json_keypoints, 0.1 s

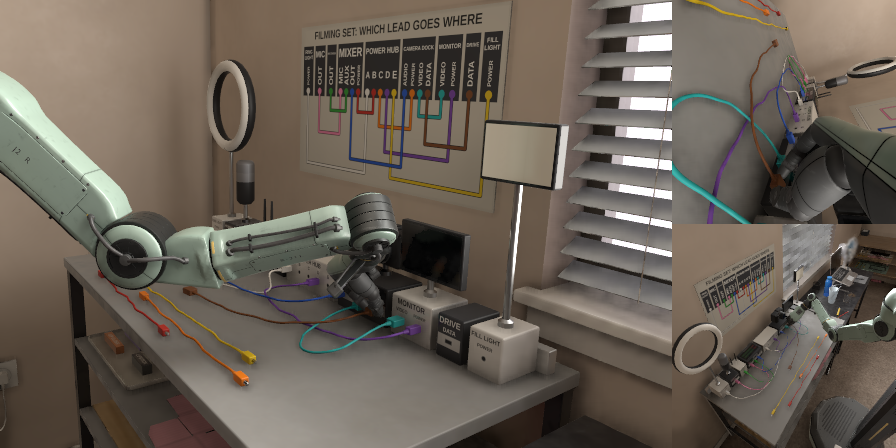R 725 -134 844, 55 13 -82, -14 99 6, 5, tips 19 38 149, 22 72 150, 9 54 76, -13 51 68. Base. Camera 208 -1006 1217, 44 87 -22, 89 -45 3
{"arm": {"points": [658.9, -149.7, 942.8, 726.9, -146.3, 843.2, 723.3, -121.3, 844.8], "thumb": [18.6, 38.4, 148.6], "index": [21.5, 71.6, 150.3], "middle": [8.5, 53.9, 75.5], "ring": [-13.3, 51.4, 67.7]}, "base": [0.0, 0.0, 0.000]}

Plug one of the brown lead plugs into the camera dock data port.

{"arm": {"points": [658.1, -149.1, 941.8, 725.5, -143.0, 842.2, 722.6, -123.2, 843.5], "thumb": [20.1, 45.4, 146.6], "index": [22.5, 65.1, 148.2], "ring": [-13.3, 51.4, 67.6]}}
